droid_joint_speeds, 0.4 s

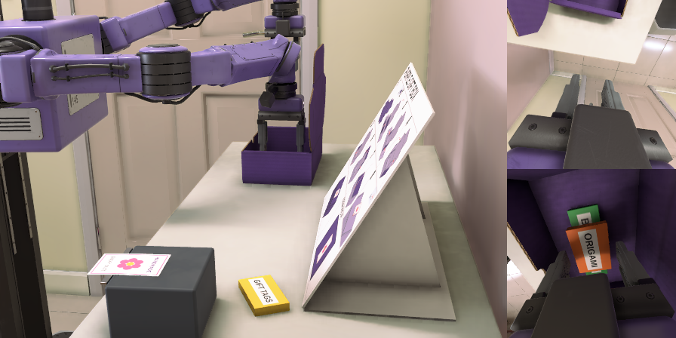R joints 90 4 88 63 -55 -107 11, 556 36 824, -1 0 -100, 99 -14 0, 73. L joints 111 44 84 81 -33 -125 -16, 563 248 982, 0 0 -100, -99 13 0, 37. Torso joints 629. Base. Camera 591 -1302 1198, -7 95 -30, 100 7 -3

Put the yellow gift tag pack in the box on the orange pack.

[0.13, 0.64, 0.07, 0.63, 0.17, -0.18, -0.08, 0.22, 0.00, 0.00, 0.00, -0.01, 0.00, 0.00, 0.00, 0.61, -0.001, 0.000, 0.000, 0.000]
